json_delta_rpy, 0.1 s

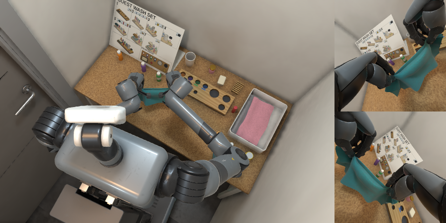R 511 16 212, 0 0 -100, 80 60 0, 2, tips 14 38 123, 24 55 124, 6 58 125, -13 50 121. L 442 150 212, -1 0 -100, -97 -26 1, 0, tips 19 -41 122, 24 -58 125, 6 -55 124, -13 -50 121. Base. Camera -36 -203 1408, 33 14 -93, 40 -92 0

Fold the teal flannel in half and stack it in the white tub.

{"right": {"grip": 0.00}, "left": {"position": {"x": 0.0, "y": 0.8, "z": -0.2}}}
